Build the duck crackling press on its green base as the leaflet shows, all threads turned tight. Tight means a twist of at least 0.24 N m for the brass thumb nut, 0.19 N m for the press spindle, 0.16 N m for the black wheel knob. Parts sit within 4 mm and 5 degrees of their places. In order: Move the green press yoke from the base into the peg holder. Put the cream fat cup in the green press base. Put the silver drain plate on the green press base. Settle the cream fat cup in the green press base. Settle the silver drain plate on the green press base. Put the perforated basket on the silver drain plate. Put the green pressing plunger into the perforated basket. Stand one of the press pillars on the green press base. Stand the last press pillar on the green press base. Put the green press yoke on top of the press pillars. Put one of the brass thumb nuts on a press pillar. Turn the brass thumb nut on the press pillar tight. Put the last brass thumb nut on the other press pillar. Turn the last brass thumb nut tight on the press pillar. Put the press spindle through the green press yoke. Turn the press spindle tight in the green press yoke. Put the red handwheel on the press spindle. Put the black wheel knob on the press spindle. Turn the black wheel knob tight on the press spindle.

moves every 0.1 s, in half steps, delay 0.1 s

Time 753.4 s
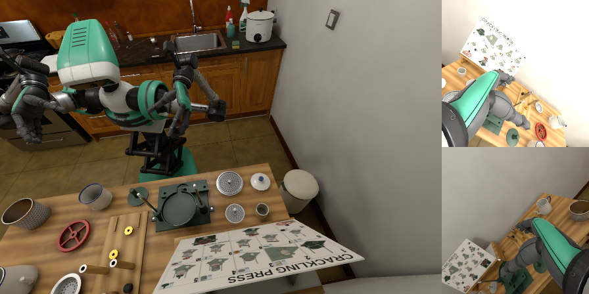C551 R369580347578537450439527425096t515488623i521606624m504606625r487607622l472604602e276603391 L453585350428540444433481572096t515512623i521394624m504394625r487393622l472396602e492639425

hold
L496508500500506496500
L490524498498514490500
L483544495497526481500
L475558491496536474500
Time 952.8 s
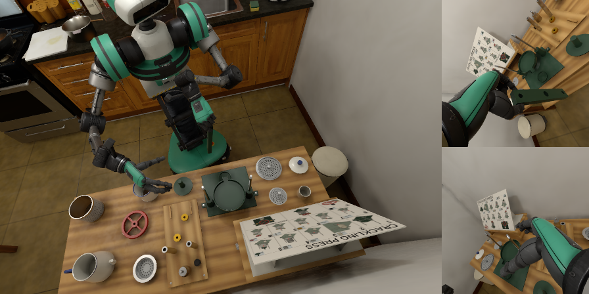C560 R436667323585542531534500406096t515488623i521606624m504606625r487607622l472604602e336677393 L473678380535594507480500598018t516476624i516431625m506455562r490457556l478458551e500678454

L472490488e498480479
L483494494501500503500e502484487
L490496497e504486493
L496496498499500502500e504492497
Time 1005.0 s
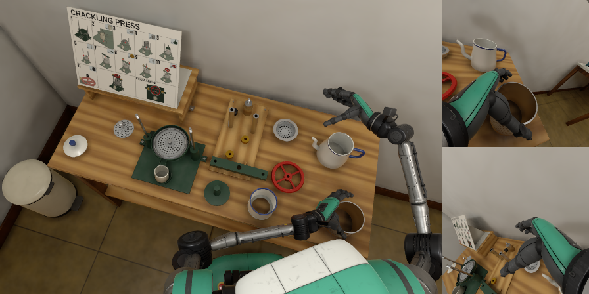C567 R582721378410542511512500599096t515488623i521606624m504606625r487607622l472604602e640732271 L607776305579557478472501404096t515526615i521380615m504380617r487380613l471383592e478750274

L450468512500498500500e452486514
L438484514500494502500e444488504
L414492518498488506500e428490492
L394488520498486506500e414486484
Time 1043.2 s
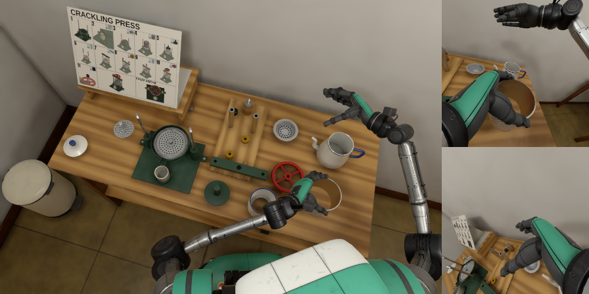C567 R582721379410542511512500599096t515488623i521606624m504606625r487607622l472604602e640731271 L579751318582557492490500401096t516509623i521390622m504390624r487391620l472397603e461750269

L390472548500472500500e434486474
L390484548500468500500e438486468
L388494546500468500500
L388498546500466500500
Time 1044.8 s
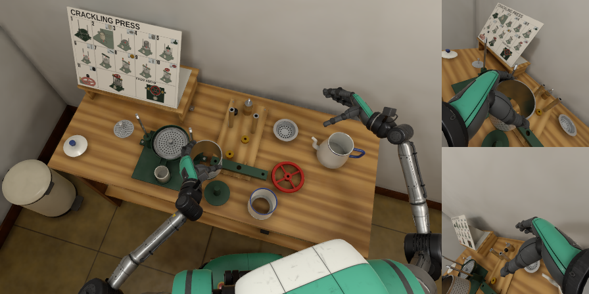C567 R582721379410542511512500599096t515488623i521606624m504606625r487607622l472604602e640732271 L483745348555557561575499434096t514510623i521391622m504391624r487391621l472397603e420731240

L386490522500462502500e490482490
L394498542500462500500e506508512
L410508568500464500500t500467502i498523505r502512503e526536540
L430518588500468502500e540548562
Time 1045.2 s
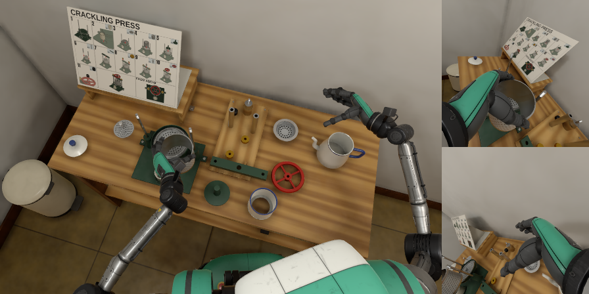C567 R582721378410542511512500599096t515488623i521606624m504606625r487607622l472604602e640731271 L460743355536557574590500456096t514510623i521391622m504391624r487391621l472397603e417727238

L454522590500476502500e546546570
L472520580500484500500e544536564
L486516560500490500500e534524550
L492510540
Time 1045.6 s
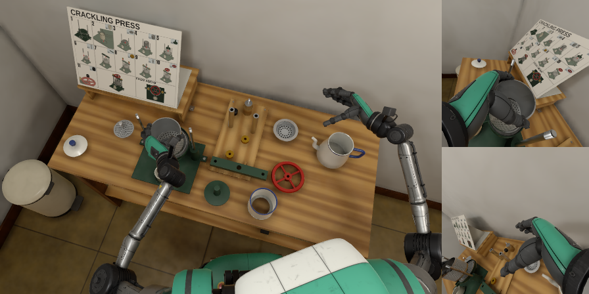C567 R582721379410542511512500599096t515488623i521606624m504606625r487607622l472604602e640732271 L451748373525558578595499470096t514510623i521391622m504391624r487391621l472397603e426735250

L496504520t501468502r501513503
L500500506500498500500
hold
hold
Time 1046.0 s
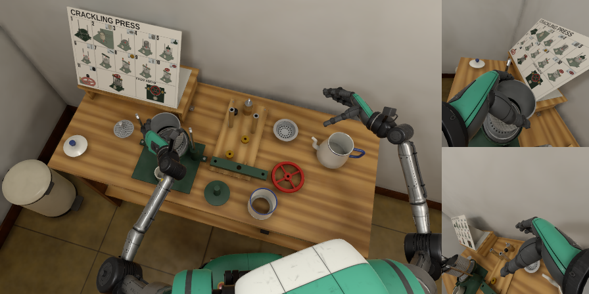C567 R582721379410542511512500599096t515488623i521606624m504606625r487607622l472604602e640732271 L450749377523558578596499472096t516511623i521391622m504391624r487392621l472397603e429737255

L500498500
hold
Lt498468502r502513503
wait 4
L500496498t497468502i499523505
hold
hold
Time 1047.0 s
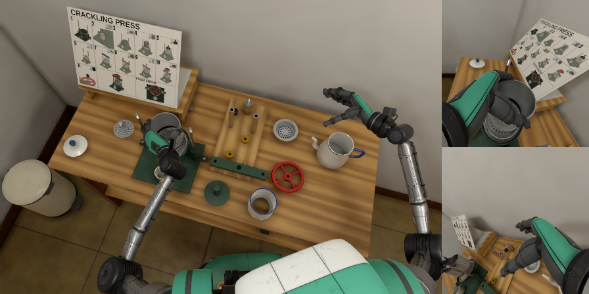C567 R582721379410542511512500599096t515488623i521606624m504606625r487607622l472604602e640732271 L450749377523558578596500472096t516511623i521391622m504391624r487392621l472397603e429737255

hold
L502506496502500500500
L504512492504500500500t497469502r503513503
L506522492
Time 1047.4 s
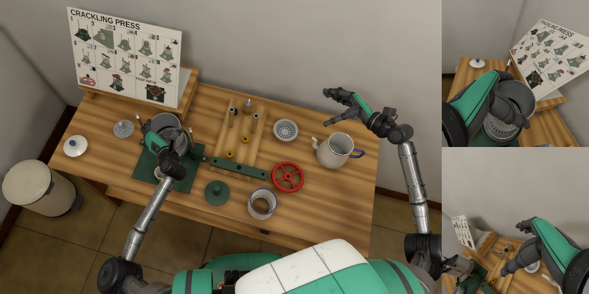C567 R582721379410542511512500599096t515488623i521606624m504606625r487607622l472604602e640732271 L450750376523557579596500472096t515511623i521391622m504391624r487392621l472397603e429737255

L504526496
L502526498
L500522498
L500516498
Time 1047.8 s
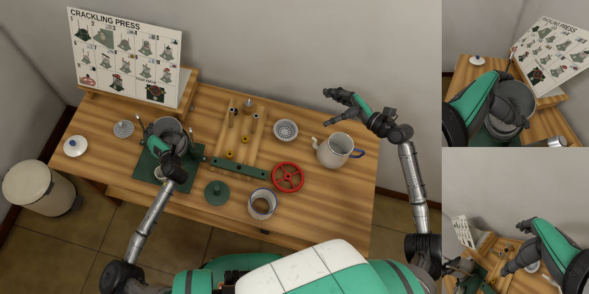C567 R582721379410542511512500599096t515488623i521606624m504606625r487607622l472604602e640732271 L451755376523556579596500472096t515511623i521391622m504391624r488392621l472397603e431739253

L500512498500500500500
hold
hold
hold
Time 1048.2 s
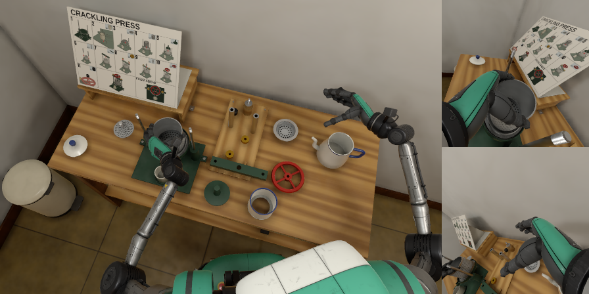C567 R582721378410542511512500599096t515488623i521606624m504606625r487607622l472604602e640732271 L451756375523556580596501472096t515511623i522391622m505391624r488392621l472397603e431740252

L498506502
L498504502
L498502500t498470503r501514503
L500500498
hold
L502502498
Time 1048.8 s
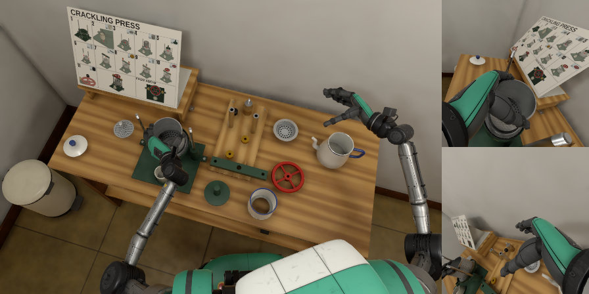C567 R582721378410542511512500599096t515488623i521606624m504606625r487607622l472604602e640732271 L451756375523556580596501472096t515512623i521392623m505392624r488392622l472397603e431740252

L502500498t499468503m500512501r501512503
L502502496
L502504498
hold
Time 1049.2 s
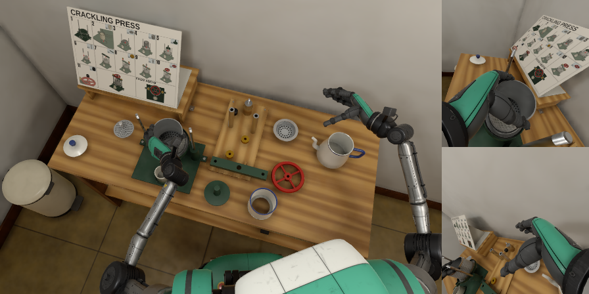C567 R582721379410542511512500599096t515488623i521606624m504606625r487607622l472604602e640732271 L451757375523556580596500472096t515512623i521392623m504392624r488393622l472397603e431740252

L502504500
hold
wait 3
L500498500
hold
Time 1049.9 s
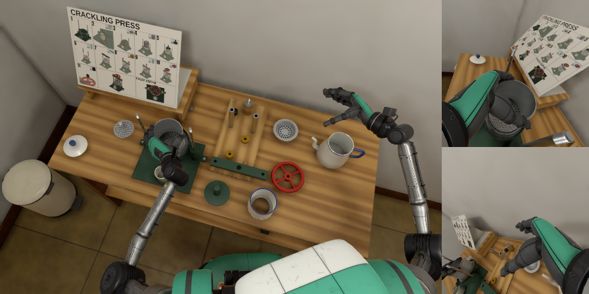C567 R582721378410542511512500599096t515488623i521606624m504606625r487607622l472604602e640732271 L451757375523556579596500472096t516512623i521392623m504392624r488393622l472397603e431740252

hold
Lt496469502
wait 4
Lt496479503i499515504m500509501r502509502
Lt499494501i500504501m500503500r501503501
Lt500501500i500499500m500499500r500499500l500499500
Lt500501500i500499499m500499499r500499499l500498499
Lt500502500i500499499m500498499r500498499l500497498
Lt500501499i500498498m500498498r500498498
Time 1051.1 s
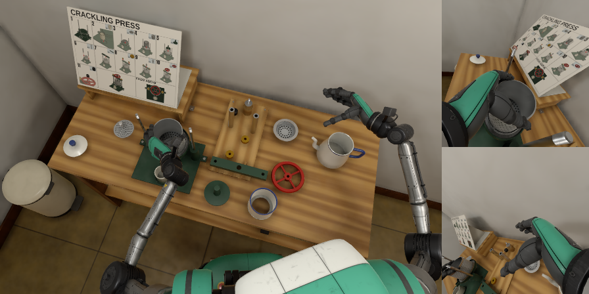C567 R582721379410542511512500599096t515488623i521606624m504606625r487607622l472604602e640732271 L451757375523556579596500472096t516514622i521390622m504390624r487391621l472397603e431740252

Lt500505498i500494496m500494496r500494496l500493495
Lt499513493i500489492m500489493r500492494l500489491
Lt498511494i500491494m500492495r500492495
Lt497505496i500496498m500497498
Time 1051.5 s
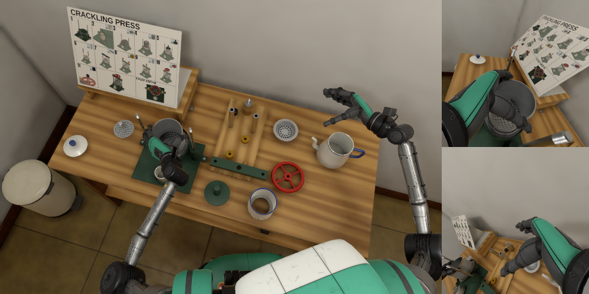C567 R582721378410542511512500599096t515488623i521606624m504606625r487607622l472604602e640732271 L451757375523556579596500472096t516520620i521384618m504384619r487386617l472392600e431740252

Lt499500499i500501502m500502501l499496497
Li500503502
hold
Lt501500500
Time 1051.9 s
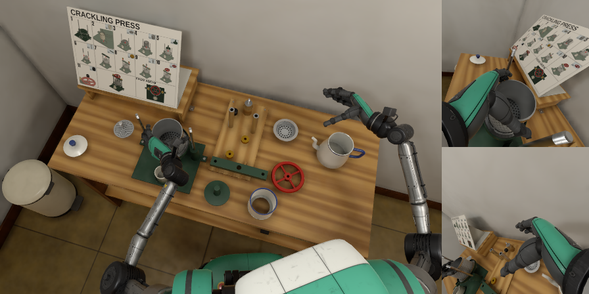C567 R582721378410542511512500599096t515488623i521606624m504606625r487607622l472604602e640732271 L451757375523556579596500472096t514525616i521381616m504381618r487381614l472386595e431740252

Ll500499499
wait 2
L498490490
L496478480
L492466470
L492462464
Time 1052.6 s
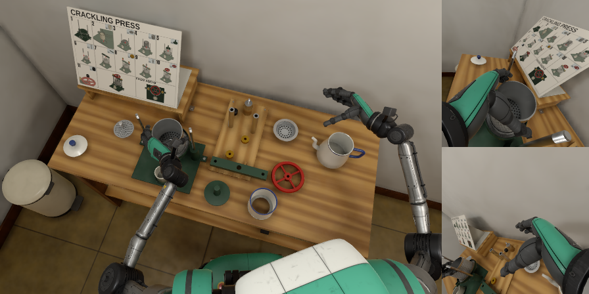C567 R582721379410542511512500599096t515488623i521606624m504606625r487607622l472604602e640732271 L451755373523556580596500472096t515524616i521382616m504382618r487381614l472386595e430739250

L496476452496504504500
L506496438490510508500e460464456
L520512418482518512500e450446446
L532520404476526518500e448432446
